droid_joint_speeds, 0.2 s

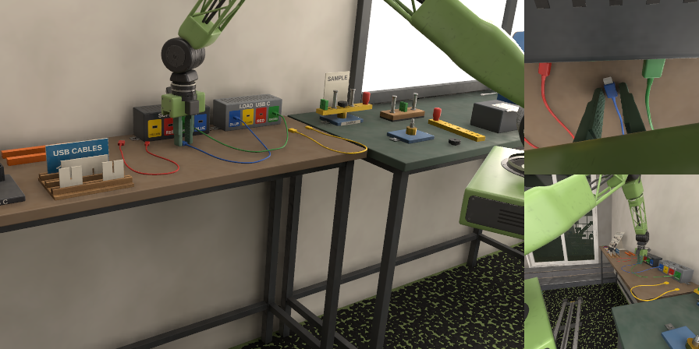R joints -10 51 93 0 37 24, 917 152 0, -1 0 -100, -24 -97 0, 25. Torso joints 653. Base. Camera 24 1379 490, 44 -83 -35, -87 -49 5

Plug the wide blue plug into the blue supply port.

[0.00, 0.02, 0.00, 0.00, -0.01, 0.00, 0.76, 0.000, 0.000, 0.000, 0.00]
